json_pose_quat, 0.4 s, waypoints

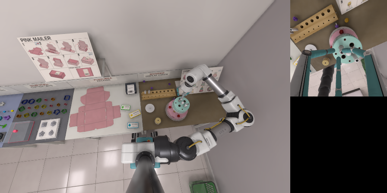R 416 -318 287, -2 -1 -100, -78 -62 2, 25, tips 0 -19 199, 16 9 198, -16 9 199. Base. Camera 45 -13 1113, 42 -1 -91, -3 -100 -1
{"arm": {"position": [0.416, -0.318, 0.287], "rotation": [0.007, 0.901, -0.435, -0.005], "gripper": 0.025, "thumb": [0.000, -0.019, 0.199], "index": [0.016, 0.009, 0.198], "middle": [-0.016, 0.009, 0.199]}, "base": [0.000, 0.000, 0.000]}

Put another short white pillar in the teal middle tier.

{"arm": {"position": [0.505, -0.188, 0.213], "rotation": [0.003, 0.901, -0.435, -0.005], "gripper": 0.028, "thumb": [0.000, -0.020, 0.200], "index": [0.018, 0.010, 0.199], "middle": [-0.017, 0.011, 0.200]}}
